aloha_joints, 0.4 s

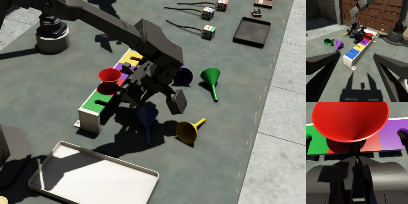R joints 34 28 98 24 85 31, 296 -212 27, -61 7 -79, 11 99 1, 3. L joints 67 -13 142 2 -17 -177, 226 91 169, 38 -85 -37, -90 -43 7, 66. Camera 552 -898 650, -19 73 -65, 96 27 3
[1.163, -0.222, 2.476, 0.030, -0.302, -3.096, 1.00, 0.594, 0.490, 1.713, 0.416, 1.486, 0.546, 0.04]

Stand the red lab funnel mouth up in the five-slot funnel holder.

[1.163, -0.222, 2.476, 0.030, -0.302, -3.096, 1.00, 0.578, 0.403, 1.616, 0.338, 1.551, 0.602, 0.65]
